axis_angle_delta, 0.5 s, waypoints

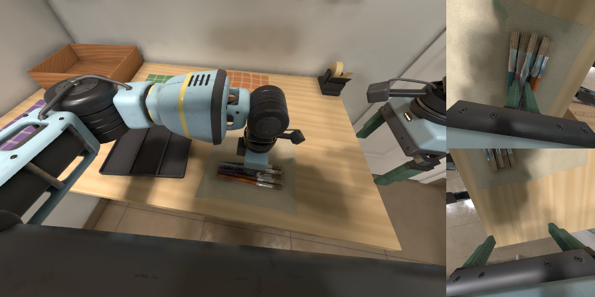R 420 -299 143, 0 0 -100, 100 -9 0, 110. L 427 -54 27, -1 -1 -100, -100 9 1, 10. Base. Head 5 55. Camera 208 6 430, 57 5 -82, 9 -100 0

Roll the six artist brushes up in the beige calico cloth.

right position: 0.0 0.0 0.0
left position: -0.1 0.1 0.1; rotation: -0.19 0.10 0.98 0.5; gripper: 2.5
